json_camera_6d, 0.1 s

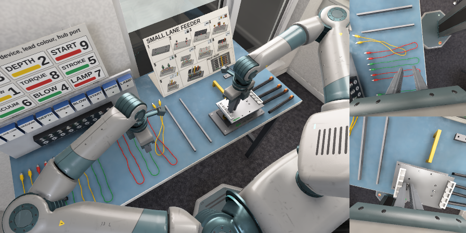R 267 -37 959, 4 53 85, 82 -51 27, 12. L -112 112 802, 4 52 85, 50 73 -47, 32. Base. Camera 1775, -4 -52 -85
{"right": {"position": [0.267, -0.037, 0.959], "rotation": [-0.574, -0.682, 0.453, 0.818, -0.506, 0.274], "gripper": 0.012}, "left": {"position": [-0.112, 0.112, 0.802], "rotation": [0.864, -0.447, 0.231, 0.501, 0.726, -0.472], "gripper": 0.032}, "base": [0.000, 0.000, 0.000]}

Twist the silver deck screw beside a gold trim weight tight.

{"right": {"position": [0.270, -0.039, 0.960], "rotation": [-0.910, -0.330, 0.253, 0.413, -0.783, 0.465], "gripper": 0.012}, "left": {"position": [-0.112, 0.112, 0.802], "rotation": [0.864, -0.446, 0.231, 0.501, 0.726, -0.472], "gripper": 0.032}, "base": [0.000, 0.000, 0.000]}
